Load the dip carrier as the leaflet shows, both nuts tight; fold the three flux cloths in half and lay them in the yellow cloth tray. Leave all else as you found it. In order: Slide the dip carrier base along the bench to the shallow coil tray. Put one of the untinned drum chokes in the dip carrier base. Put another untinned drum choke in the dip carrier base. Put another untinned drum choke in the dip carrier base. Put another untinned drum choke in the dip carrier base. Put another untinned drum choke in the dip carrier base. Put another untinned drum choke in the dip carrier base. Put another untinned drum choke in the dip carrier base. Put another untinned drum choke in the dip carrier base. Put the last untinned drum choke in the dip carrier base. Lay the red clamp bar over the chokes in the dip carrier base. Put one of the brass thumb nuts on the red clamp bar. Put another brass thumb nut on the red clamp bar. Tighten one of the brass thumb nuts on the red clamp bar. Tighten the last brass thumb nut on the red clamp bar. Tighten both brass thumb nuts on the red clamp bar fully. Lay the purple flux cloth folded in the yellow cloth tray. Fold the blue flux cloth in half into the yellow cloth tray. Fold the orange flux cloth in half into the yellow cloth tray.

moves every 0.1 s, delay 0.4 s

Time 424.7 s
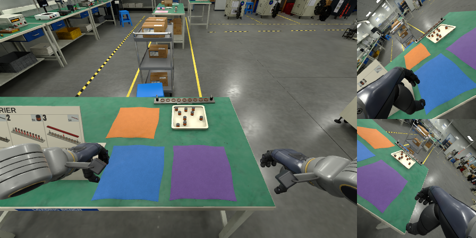C543 R568606307500600502497498600064t515507625i521586625m504587626r487587621l472589609e622580227 L438606312500600501501501400042t515482625i523425625m506425625r490460566l479461560e372552243 E500543

B558500501
B558500500
B557500500
B554500500
B548500500
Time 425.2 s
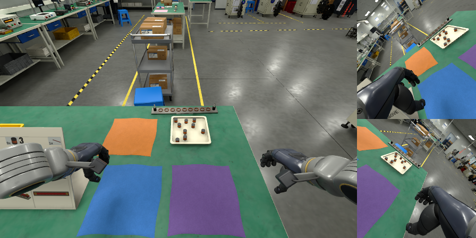C543 R568606306500600501497499600064t515507625i521586625m504587626r487587621l472589609e621580223 L438606312500600500501500400042t515482625i523425625m506425625r490460566l479461560e371551240 E500543

B540500500
B532500500
B522500500
B512500500
hold
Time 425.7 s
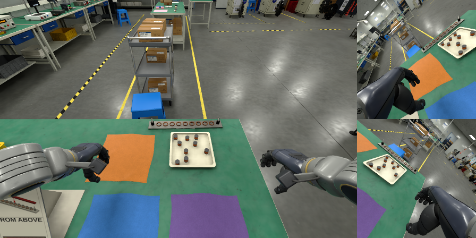C543 R568607306500600500497500600064t515507625i521586625m504587626r487587621l472589609e621580222 L438607311500600500500500400042t515482625i523425625m506425625r490460566l479461560e371551239 E500543

hold
hold
hold
hold
hold
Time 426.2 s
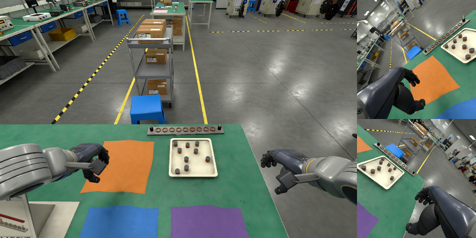C543 R568606306500600501497499600064t515507625i521586625m504587626r487587621l472589609e621580225 L438606311500600500501500400042t515482625i523425625m506425625r490460566l479461560e371551242 E500543

hold
hold
hold
Rt500498500i499503501m500495498r500499500
Rt500492500i497509501m500478490r500484496l501492501
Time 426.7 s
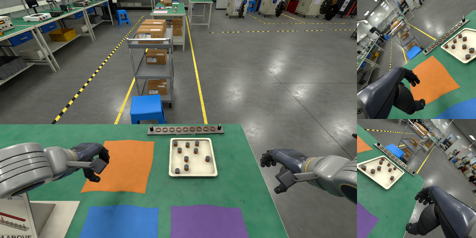C543 R568607306500600501497499600064t515507625i521586625m504587626r487587621l472589609e621580226 L438607312500600500500500400042t515482625i523425625m506425625r490460566l479461560e371551243 E500543

Rt500485500i495513500m501464472r501461479l504467496
Rt500483498i495514498m502465460r502458459l507451474
Ri498510498m501480462r503471455l505461455
Ri498505498m500493481r502490470l503484459
Rm501498493l500499476
